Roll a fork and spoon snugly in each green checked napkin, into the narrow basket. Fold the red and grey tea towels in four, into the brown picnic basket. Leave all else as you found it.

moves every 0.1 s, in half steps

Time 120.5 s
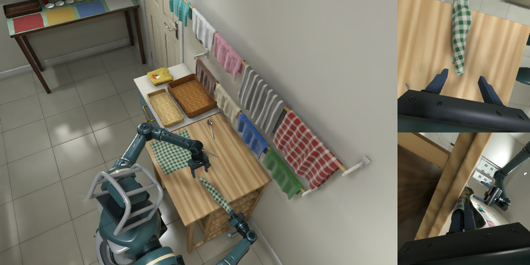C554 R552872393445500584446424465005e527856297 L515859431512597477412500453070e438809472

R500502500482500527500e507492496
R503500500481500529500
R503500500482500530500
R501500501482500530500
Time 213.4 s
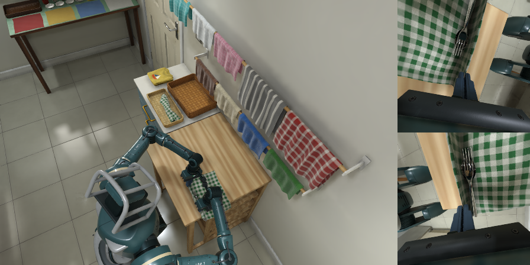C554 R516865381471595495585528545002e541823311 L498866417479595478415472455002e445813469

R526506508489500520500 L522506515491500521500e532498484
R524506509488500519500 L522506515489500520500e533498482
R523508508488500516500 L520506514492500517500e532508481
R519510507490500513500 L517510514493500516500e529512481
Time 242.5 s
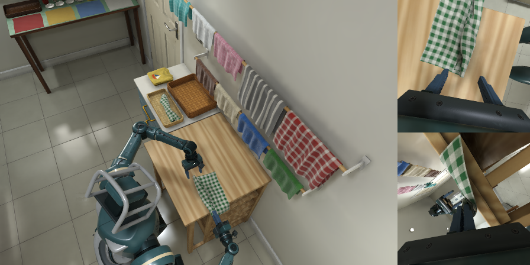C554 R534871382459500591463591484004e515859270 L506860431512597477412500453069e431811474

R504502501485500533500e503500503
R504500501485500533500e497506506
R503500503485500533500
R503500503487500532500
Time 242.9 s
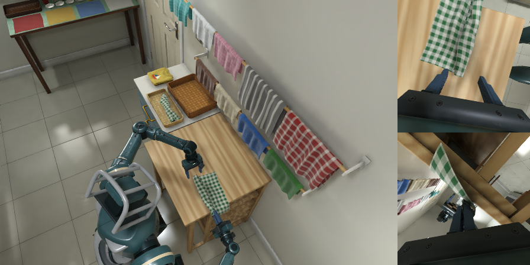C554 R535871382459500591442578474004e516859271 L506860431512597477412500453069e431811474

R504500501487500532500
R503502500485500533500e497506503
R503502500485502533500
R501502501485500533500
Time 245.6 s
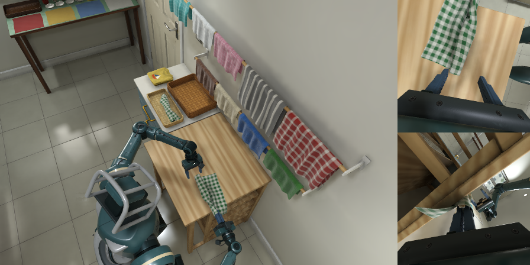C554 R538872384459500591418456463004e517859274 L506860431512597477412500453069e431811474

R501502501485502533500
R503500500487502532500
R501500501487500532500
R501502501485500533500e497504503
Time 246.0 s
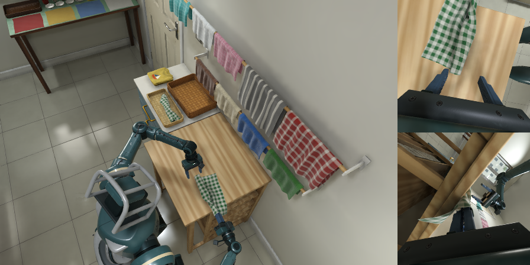C554 R538873384459500591431434469004e518859274 L506860431512597477412500453069e431811474

R501502501485500533500
R500502500485500533500
R501500499487500532500
R501500499485500533500
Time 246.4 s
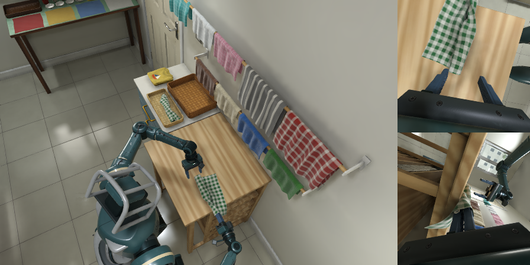C554 R539873384459500591449417477004e518858274 L506860431512597477412500453069e431811474

R501500501487500532500
R501502501487500532500
R501502501485500533500
R500500500485500533500
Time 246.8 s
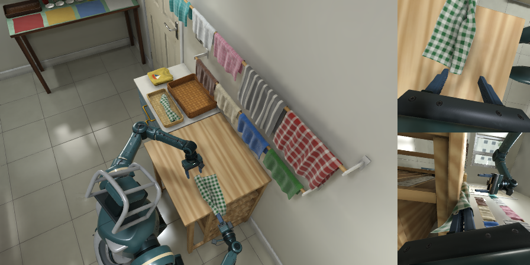C554 R539873384459500591471405487004e519857274 L506860431512597477412500453069e431811474

R500500500485500533500
R503500500485500533500
R503502500487500529500
R500502500492500517500
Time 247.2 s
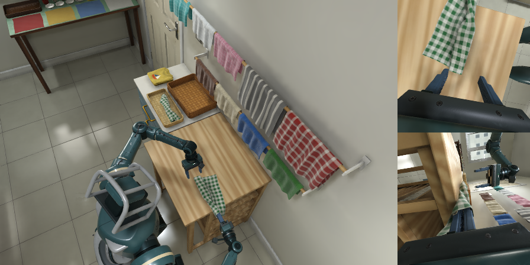C554 R539873384459500591494400497004e520856274 L506860431512597477412500453069e431811474

hold
hold
R500500500500500500500
hold
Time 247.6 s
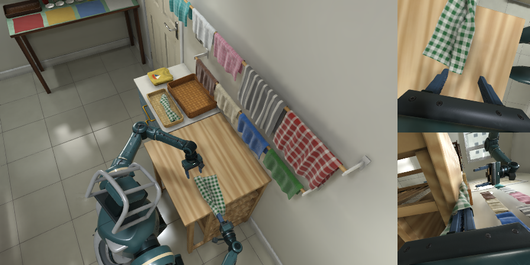C554 R539874384459500591496400499004e520856274 L506860431512597477412500453069e431811474

L500500500500500500495
L504500493501500501500
L509502484503500503495e522494494
L519504471504500501495e534492491
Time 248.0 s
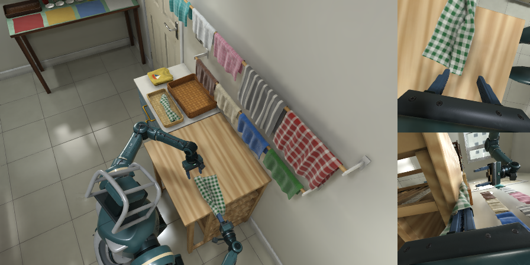C554 R539873384459500591496400499004e520855274 L507860429511597478412500453064e433811474

R499502501 L527506460504500501500
L534508450503500503495
R499502501 L538508445504500504500
L537510447506500503495
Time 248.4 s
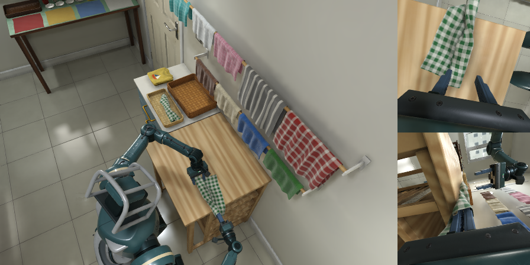C554 R539874384459500591496400499004e520856274 L513862421510598480412499453054e445810469

R500502500 L535510448504500501500
R500502500 L527510457504500501495
R499502501 L520510467
R499502501 L514510480501500501495
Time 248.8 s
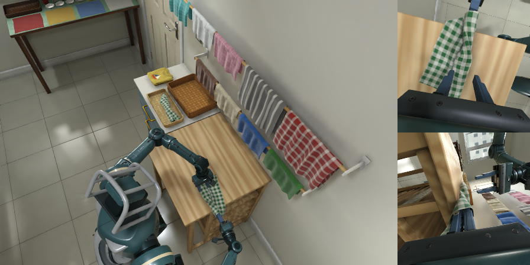C554 R539874384459500591496400499004e520856274 L520864410508598484412500453044e455811464

L510510487
R500502500 L505512491500500500495
R500502500 L504514493
R500502500 L504514493500500500495
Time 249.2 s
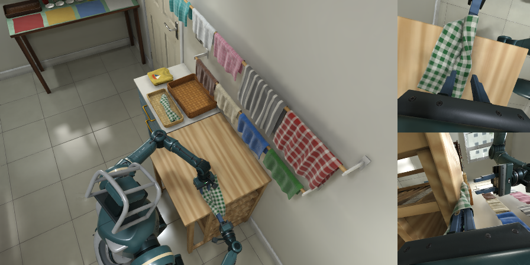C554 R539875384459500591496400499004e520856274 L522867408508598484412499453034e457813462

R499502501 L504514493e508498494
R499502501 L504514493500500500495
R500502500 L503514494
R500502500 L501514496500500500495
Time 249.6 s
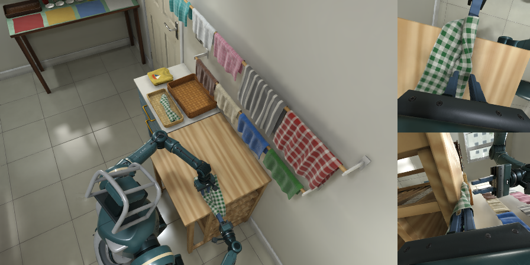C554 R539875385459500591496400499004e520856275 L522870407507599484412499453024e459813461

L503514497
L503514497501500499495
R500502500 L501514499
L501514499
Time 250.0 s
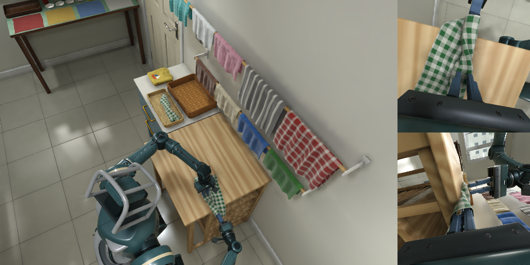C554 R539875385459500591496400498004e520856275 L523872406508599485412500453014e459814460

L501514499
L500514500
L500516500
L500516500500500500497
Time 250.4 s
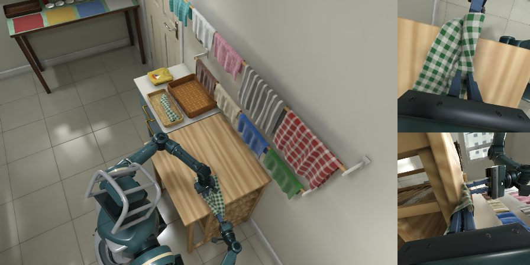C554 R539875385459500591496400498004e520857275 L523875406508599485412500453014e459816460

L501510499
L500504500
hold
hold
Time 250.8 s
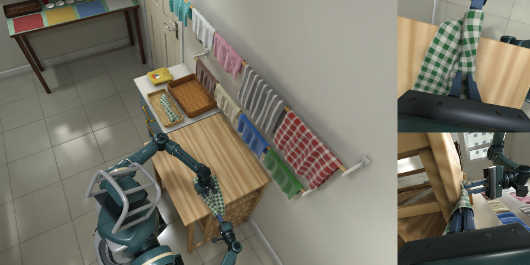C554 R539875385459500591496400498004e520857275 L523876406508599485412500453011e459816460

hold
hold
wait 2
L500502500
L500504500
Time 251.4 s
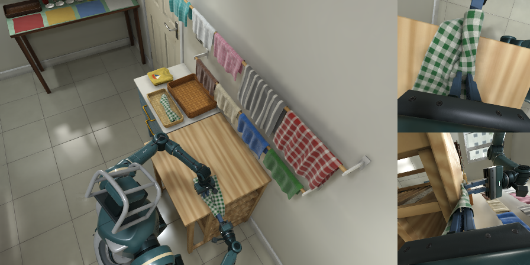C554 R539875385459500591496400498004e520857275 L523876406508599485412500453011e459816460

hold
L500506500
R500500500499502501500
hold
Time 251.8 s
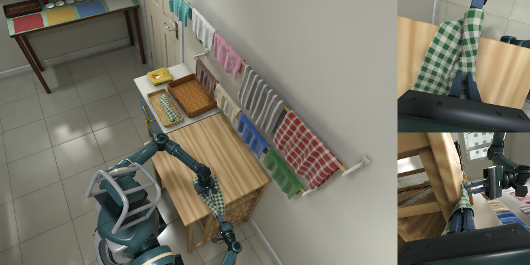C554 R539875385459500591496400499004e520856275 L523877406508599485412500453011e459817460

hold
hold
R501502501500500500510
R501502501500500500504
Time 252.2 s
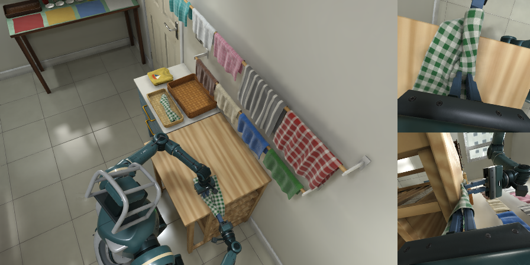C554 R539876385460500592497400499009e520857274 L523877406508599485412500453011e459817460

R500500500500500500508
R500500500
hold
hold
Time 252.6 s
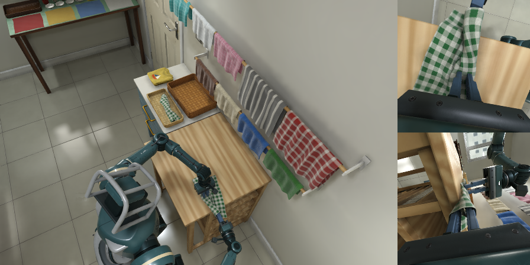C554 R539876385460500592497400499013e520857275 L523877406508599485412500453011e459817460

hold
hold
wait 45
R501500499
R503500494
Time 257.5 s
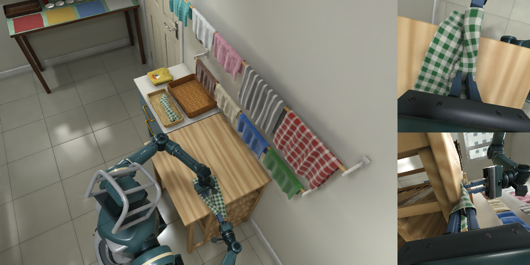C554 R539876384460500591497400499013e520857275 L523877406508599485412500453011e459817460

R503500491
R504502490
R507500487
R508500486
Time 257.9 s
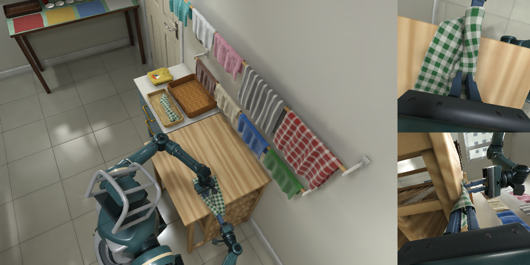C554 R540876382460500592497400499013e520856273 L523877406508599485412500453011e459817460

R507500484
R507500484
R508500483
R509500484
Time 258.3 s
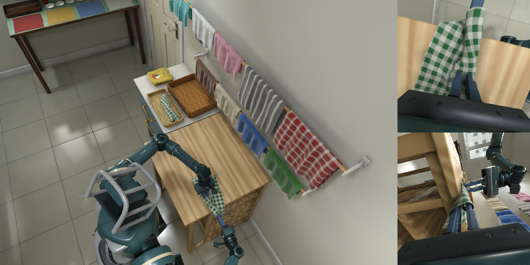C554 R541876379460500592497400499013e519855271 L523877406508599485412500453011e459817460

R509502481
R509502479
R511500477
R509500481
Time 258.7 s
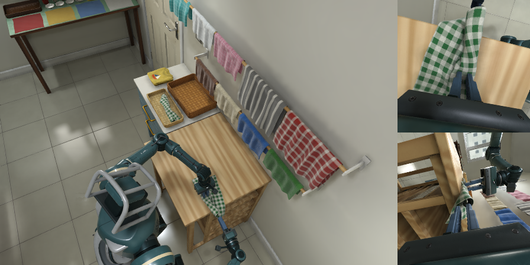C554 R543876374460500592497400499013e519854269 L523877406508599485412500453011e459817460

R507500484
R504500490
hold
hold
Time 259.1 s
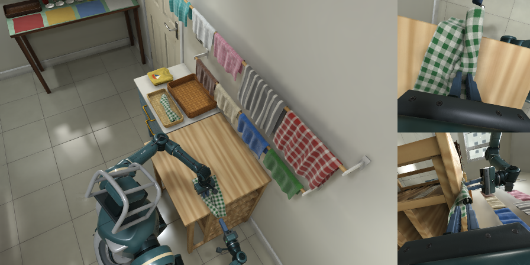C554 R544876372460500592497400499013e519854268 L523877406508599485412500453011e459817460

hold
R500500500519498460503
R500500500536498418505
R500500500542500403500e471536514
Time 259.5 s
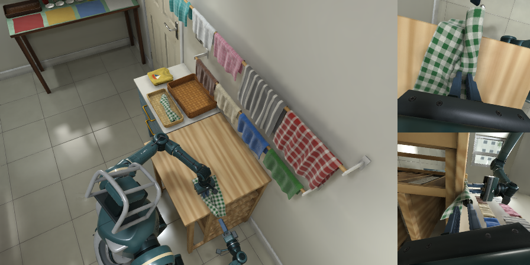C554 R544876372459500591469406486018e518856269 L523877406508599485412500453011e459817460

R499500501544500401500
R499502501544500401500
R501500501545498400504
R500500500545498400500
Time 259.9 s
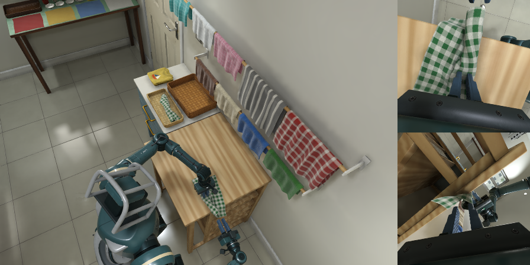C554 R544875372459500591414468461022e512862272 L523877406508599485412500453011e459817460

R500500500545500400500
R500502500545500400500
R500500500544500401504e488516510
R499500501542500403500
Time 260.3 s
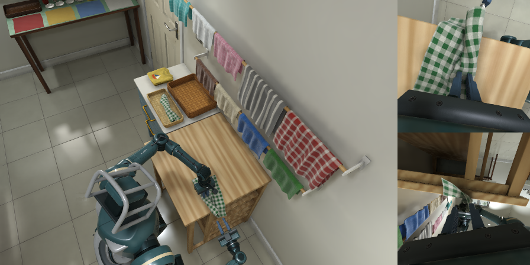C554 R544876372460500591419546464026e508867275 L523877406508599485412500453011e459817460

R500498500544500401500
R501500501544500401500
R500502500545498400504
R499500501544498398500
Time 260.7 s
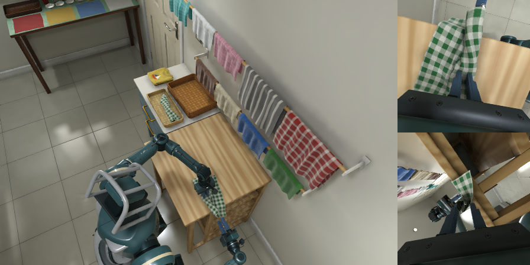C554 R544876372459500591473595488030e505870278 L523877406508599485412500453011e459817460

R499498501544500398500
R500500500545500400500e490508513
R500500500544500401504
R500500500542500403500
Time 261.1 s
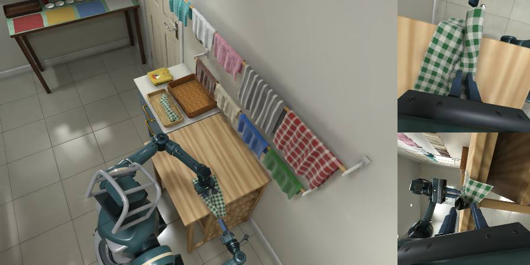C554 R544876372459500591536592516034e503872281 L523877406508599485412500453011e459817460

R499500501544500401500
R501500501544500401500
R501500501544500401504
R500500500544500401500
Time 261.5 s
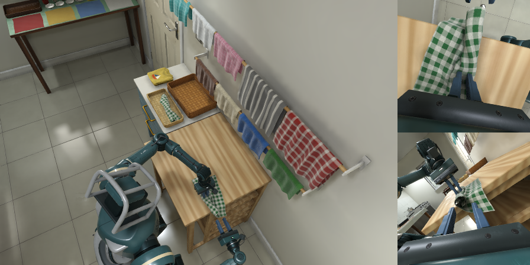C554 R544876372460500591588527539038e500874285 L523877406508599485412500453011e459817460

R499500501545500400500
R500500500544500401500
R500500500542500403504
R500500500542500400500e497502509
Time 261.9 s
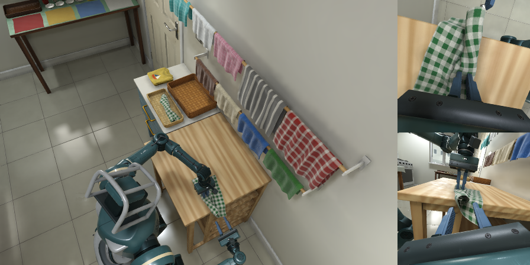C554 R544876372459500591579450535042e498876289 L523877406508599485412500453011e459817460

R499500501544500401500
R500500500545500400500
R500502500543500405500
R500500500527500440500
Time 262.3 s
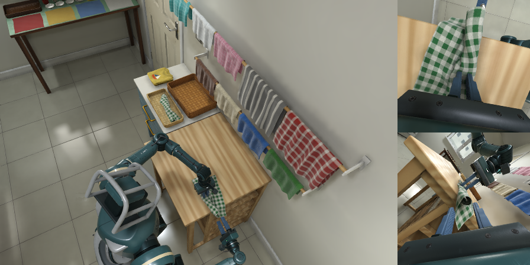C554 R544876372459500591527405512042e497877291 L523877406508599485412500453011e459817460

R501500501509500479500
hold
hold
R499500501500498500509 L500498500
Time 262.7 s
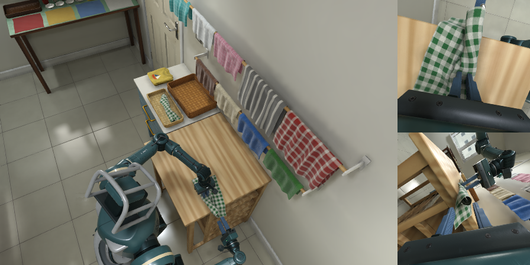C554 R544876372459500591524403510042e497877292 L523877406508599485412500453011e459817460

R497500500500498500516 L500496500
R497502500 L500490500
R497502500500498500510 L500484500
R496502502 L499480501
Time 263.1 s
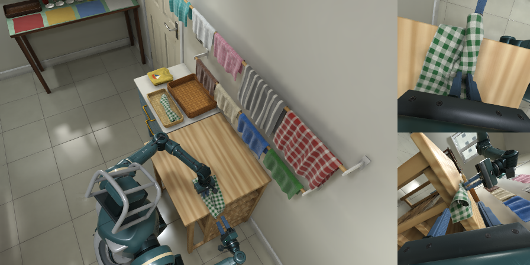C554 R544876373458500591523403511064e497877292 L523875406508599485412500453011e459816460

R496500504500498500507 L500480503
R495502506500496500500 L500478503
R496500504 L499478504500500500510
R496500507 L495478511497500500500
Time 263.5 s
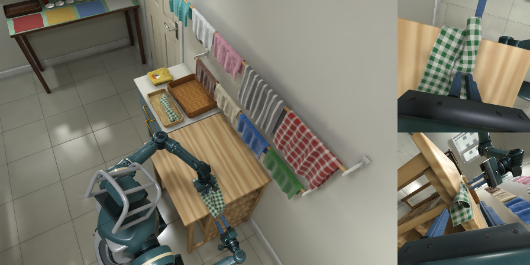C554 R543876373456500590523403511072e498876293 L522870407508598485412500453017e459814461

R495500511 L491478521496500499519
R491500516 L484476537496500499500
R489500520 L477474550496500499511
R487500523 L473472560496500496500
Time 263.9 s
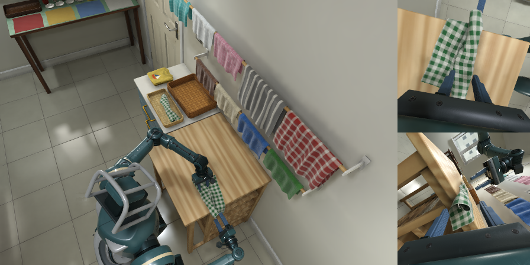C554 R541876377456500590523403511072e497877294 L519865415509598481412500453041e452812465

R487500523 L474474563496500496510e442482533
R488500522 L475476562496500499500e447484527
R489500520 L476478554496500499510
R493500516 L483484542496500499500
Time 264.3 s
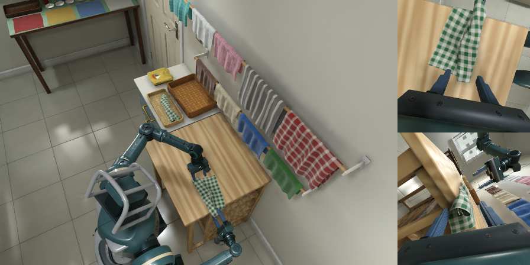C554 R539876381456500590523403511072e495878297 L514860426511597478412500453059e440810471

R496500510 L488490527
R499500504 L495496514499500499500
hold
hold
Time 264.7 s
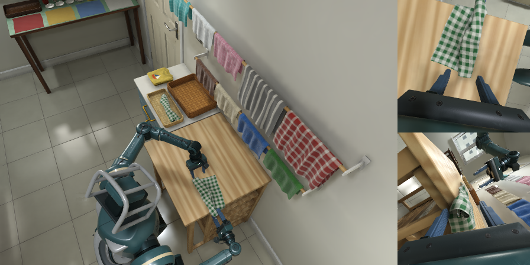C554 R538876383456500590523403511072e495878297 L512859430512597477412500453059e437810473

hold
hold
R500500500500500500495
hold
hold
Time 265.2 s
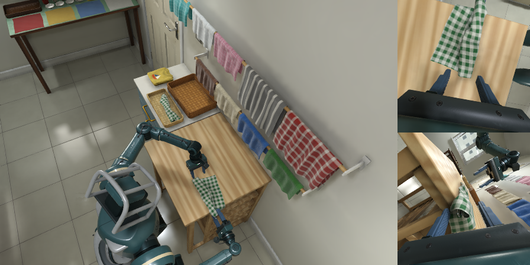C554 R538876383456500590523403511067e495878297 L513859430512597477412500453059e437810473

R500500500500500500495
hold
hold
R499500501500500500495
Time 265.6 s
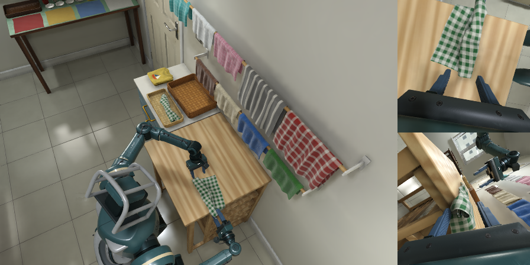C554 R538876383456500590523403511057e495878297 L513859430512597477412500453059e437810473

hold
R499500501500500500494
hold
hold
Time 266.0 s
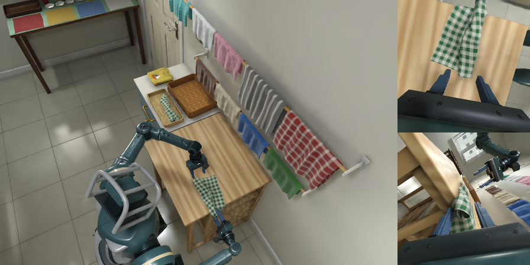C554 R538876383456500590523403511051e495878297 L513859430512597477412500453059e437810473

hold
R500500500500500500495
hold
R501500501500500500495
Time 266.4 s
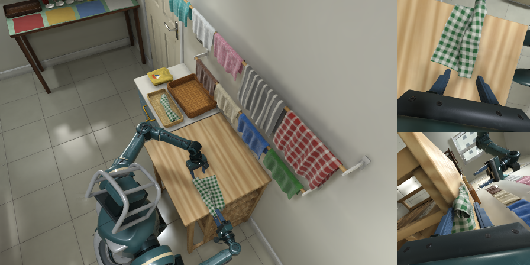C554 R538876383456500590523403511041e495878297 L513859430512597477412500453059e437810473

hold
hold
hold
R500500500500500500495
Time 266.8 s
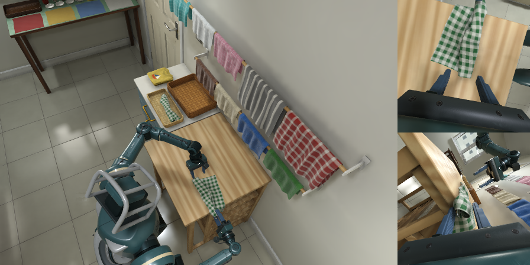C554 R538876383456500590523403511036e495878297 L513859430512597477412500453059e437810473

hold
R500500500500500500494
hold
hold
hold
